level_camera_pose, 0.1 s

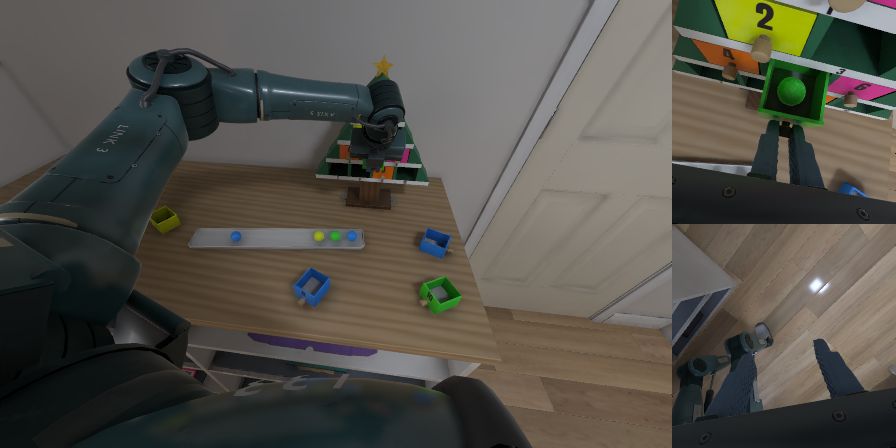R 473 369 -70, 0 100 -1, 76 -1 -65, 60. L 93 315 548, 6 85 52, 99 0 -12, 12. Base. Head 26 43. Camera 487, 0 68 73, 100 0 0
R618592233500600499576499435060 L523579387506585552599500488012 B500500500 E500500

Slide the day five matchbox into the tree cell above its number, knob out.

L524579393507585553599500487008
